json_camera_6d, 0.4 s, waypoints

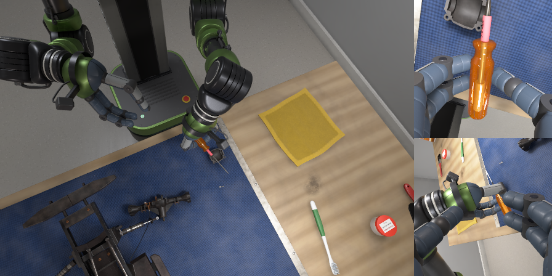R -151 -55 542, 72 54 44, -68 39 63, 40, tips 0 -29 145, 12 28 147, -12 28 147. L -23 7 705, -5 36 93, -75 60 -27, 16, tips 0 15 144, 12 -18 146, -12 -18 146. Camera 722, 6 -36 -93
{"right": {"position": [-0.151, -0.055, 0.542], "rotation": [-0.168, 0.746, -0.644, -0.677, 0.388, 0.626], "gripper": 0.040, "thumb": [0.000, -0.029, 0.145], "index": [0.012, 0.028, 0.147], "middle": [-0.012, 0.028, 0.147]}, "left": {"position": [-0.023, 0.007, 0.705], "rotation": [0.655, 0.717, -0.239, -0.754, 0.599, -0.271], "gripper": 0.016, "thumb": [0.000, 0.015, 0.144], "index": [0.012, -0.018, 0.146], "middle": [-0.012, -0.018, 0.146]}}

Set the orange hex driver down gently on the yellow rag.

{"right": {"position": [-0.150, -0.055, 0.542], "rotation": [-0.168, 0.746, -0.644, -0.677, 0.388, 0.625], "gripper": 0.039, "thumb": [0.000, -0.029, 0.146], "index": [0.012, 0.028, 0.147], "middle": [-0.012, 0.028, 0.147]}, "left": {"position": [0.149, -0.035, 0.727], "rotation": [0.931, 0.359, -0.062, -0.360, 0.877, -0.317], "gripper": 0.001, "thumb": [0.000, -0.012, 0.129], "index": [0.012, 0.006, 0.136], "middle": [-0.012, 0.005, 0.136]}}
